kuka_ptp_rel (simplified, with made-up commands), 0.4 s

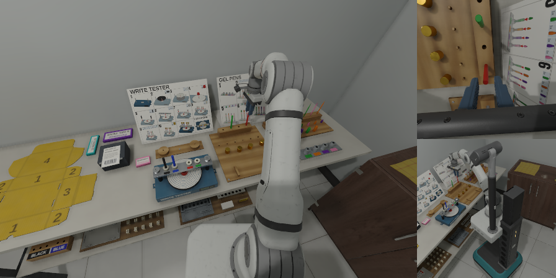R joints 6 43 72 0 65 69, 706 -74 1003, 0 0 -100, 97 26 0, 25. Torso joints 514. Base. Camera 4 150 1544, 68 0 -74, 0 -100 0

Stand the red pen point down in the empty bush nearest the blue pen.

PTP_REL {A1 0.04, A2 1.10, A3 1.21, A4 -0.01, A5 -2.32, A6 -0.02}
